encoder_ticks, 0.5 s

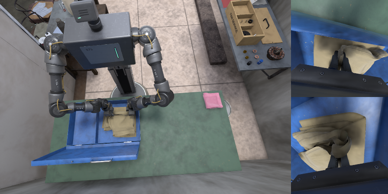R joints 59 17 -124 101 -33 -47 72, 356 -87 50, 23 18 -96, -97 9 -22, 9. L joints 61 16 -124 99 -31 -41 65, 370 73 50, 20 -22 -95, 98 -1 21, 10. Torso joints 941. Base. Camera 684 213 1333, -34 1 -94, 10 99 -3
2720,2239,637,3199,1670,1512,2867,9,2737,2230,633,3169,1698,1576,2790,10,941,0,0,2048

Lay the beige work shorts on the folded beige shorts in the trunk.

2723,2241,644,3209,1650,1527,2881,6,2743,2225,623,3192,1679,1566,2822,6,941,0,0,2048
